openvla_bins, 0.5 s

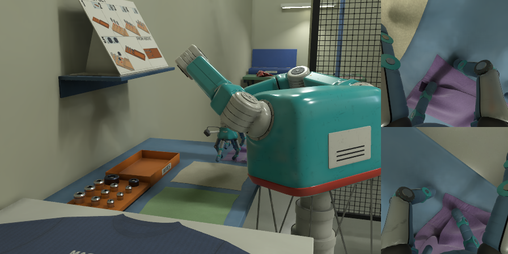R 200 80 1811, 1 98 22, 87 10 -48, 39, tips 0 -27 123, 96 0 108, 0 25 123, -92 0 112. L 152 120 1629, 2 98 21, -87 -9 48, 41, tips 0 28 123, 93 0 111, 0 -27 123, -92 0 112. Base. Camera 488, -1 -98 -22

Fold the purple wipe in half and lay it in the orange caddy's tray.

134 120 127 127 113 124 82 128 128 128 128 128 128 128 128 128 129 128 129 128 128 128 128 128 128 83 128 128 128 128 128 128 128 128 128 128 128 128 128 128 128
